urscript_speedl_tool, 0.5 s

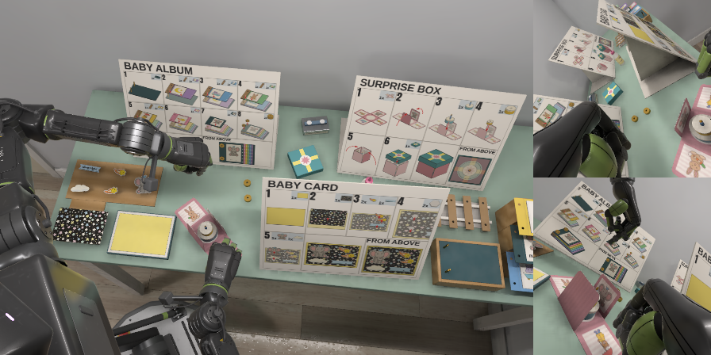R -117 1090 291, 3 87 49, 20 -49 85, 0, tips 21 44 80, 18 45 123, 6 44 75, -10 40 66, -22 38 59. L -175 1001 472, -1 100 6, -99 0 -14, 0, tips 21 -44 80, 17 -47 124, 6 -44 74, -10 -40 66, -23 -38 59. Base. Camera 1147, 0 91 42, 100 0 0

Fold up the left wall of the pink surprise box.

speedl(in_tool([0.000, 0.000, 0.000, 0.00, 0.00, 0.00]), a=5) # right
rq_move(255) # right
set_thumb([0.000, 0.000, 0.000]) # right
set_index([0.000, 0.000, 0.000]) # right
set_middle([0.000, 0.000, 0.000]) # right
set_ring([0.000, 0.000, 0.000]) # right
set_little([0.000, 0.000, 0.000]) # right
speedl(in_tool([0.004, 0.084, 0.053, -0.11, 0.12, -0.70]), a=5) # left
rq_move(255) # left
set_thumb([0.000, 0.000, 0.000]) # left
set_index([0.000, 0.000, 0.000]) # left
set_middle([0.000, 0.000, 0.000]) # left
set_ring([0.000, 0.000, 0.000]) # left
set_little([0.000, 0.000, 0.000]) # left
set_base([0.000, 0.000, 0.000])
